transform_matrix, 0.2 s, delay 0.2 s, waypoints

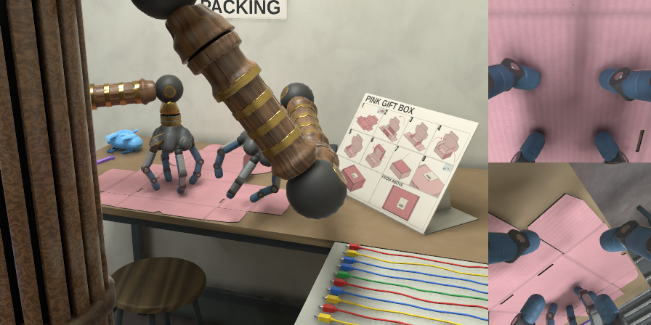R 501 -203 86, -5 55 -84, -10 83 55, 89, tips 0 -55 179, 55 0 179, 0 54 179, -54 0 179. L 618 47 21, 0 0 -100, -71 70 0, 90, tips 0 54 178, 54 0 179, 0 -55 179, -55 0 179. Base. Camera -822 -729 626, 89 34 -32, 35 -94 -1
right matrix: -0.994 -0.100 -0.048 0.501 -0.110 0.831 0.545 -0.203 -0.015 0.547 -0.837 0.086; gripper: 0.089; thumb: 0.000 -0.055 0.179; index: 0.055 0.000 0.179; middle: 0.000 0.054 0.179; ring: -0.054 0.000 0.179
left matrix: -0.701 -0.713 0.003 0.618 -0.713 0.701 -0.003 0.047 0.000 -0.004 -1.000 0.021; gripper: 0.090; thumb: 0.000 0.054 0.178; index: 0.054 0.000 0.179; middle: 0.000 -0.055 0.179; ring: -0.055 0.000 0.179
base: 0.000 0.000 0.000

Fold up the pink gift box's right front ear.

right matrix: -0.992 -0.105 -0.070 0.479 -0.126 0.831 0.541 -0.194 0.002 0.546 -0.838 0.040; index: 0.056 0.000 0.179; middle: 0.000 0.055 0.179; ring: -0.055 0.000 0.179
left matrix: -0.697 -0.717 0.006 0.618 -0.717 0.697 -0.011 0.047 0.004 -0.012 -1.000 0.009; gripper: 0.092; index: 0.057 -0.001 0.181; middle: 0.001 -0.056 0.179; ring: -0.064 -0.003 0.181
